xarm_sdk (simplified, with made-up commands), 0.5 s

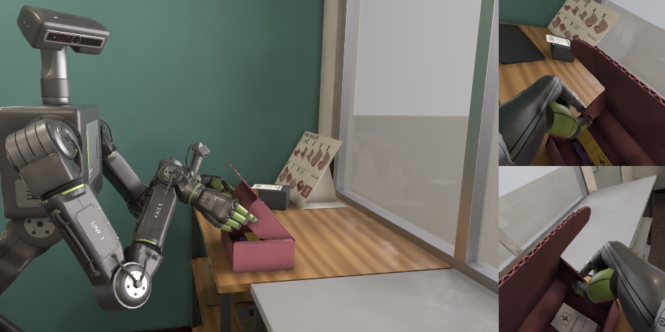R 481 -100 133, 82 21 -54, 25 -97 1, 0, tips 17 39 124, 17 53 125, 6 45 62, -10 43 56, -22 41 51. L 481 112 128, 79 -29 -54, -35 -94 -1, 0, tips 17 -37 124, 17 -52 126, 6 -45 63, -10 -43 56, -22 -42 51. Base. Camera 283 -1086 444, 19 97 -17, 98 -19 2
right.set_servo_cartesian([480.7, -100.4, 133.1, 179.2, -57.6, 15.0])
right.set_gripper_position(0)
right.move_thumb(16.6, 39.2, 123.8)
right.move_index(16.7, 53.3, 125.2)
right.move_middle(6.3, 44.9, 62.3)
right.move_ring(-10.5, 42.9, 55.8)
right.move_little(-21.8, 41.4, 50.8)
left.set_servo_cartesian([480.6, 111.6, 128.3, -179.2, -57.1, -21.3])
left.set_gripper_position(0)
left.move_thumb(17.1, -37.5, 123.9)
left.move_index(17.1, -52.1, 125.7)
left.move_middle(6.2, -45.2, 62.8)
left.move_ring(-10.0, -43.1, 55.7)
left.move_little(-21.8, -41.5, 51.2)
base.move(0.0, 0.0, 0.0)

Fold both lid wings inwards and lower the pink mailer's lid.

right.set_servo_cartesian([474.9, -100.4, 113.0, 179.2, -55.2, 11.0])
right.set_gripper_position(1)
right.move_thumb(16.8, 50.5, 119.6)
right.move_index(17.8, 41.9, 121.1)
right.move_middle(6.3, 44.9, 62.1)
right.move_ring(-10.2, 42.8, 55.7)
right.move_little(-21.3, 41.3, 50.9)
left.set_servo_cartesian([474.9, 113.7, 107.3, -179.1, -55.1, -26.4])
left.move_thumb(16.6, -48.7, 119.9)
left.move_index(18.9, -38.9, 120.7)
left.move_middle(6.2, -44.5, 62.6)
left.move_ring(-10.1, -43.4, 55.4)
left.move_little(-21.2, -40.7, 51.3)
base.move(0.1, 0.0, 0.0)
